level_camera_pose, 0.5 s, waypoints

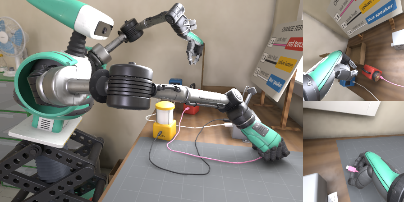R 367 355 571, 31 91 27, 63 2 -78, 10, tips 18 29 107, 18 64 108, 6 44 74, -10 40 66, -21 39 59. L 183 100 920, -4 98 20, -91 5 -42, 0, tips 15 -38 124, 17 -57 125, 6 -43 74, -10 -40 66, -22 -39 59. Base. Camera 351, 0 29 96, 100 1 0
R592589393531591527563502422010t500500500i500500500m500500500r500500500l500500500 L546525480496598520409505458000t500500500i500500500m500500500r500500500l500500500 B500500500

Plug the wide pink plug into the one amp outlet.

R592590393531591527563502422006t500500499i500496500m500500499 L546525480496598520409504458000m500500499
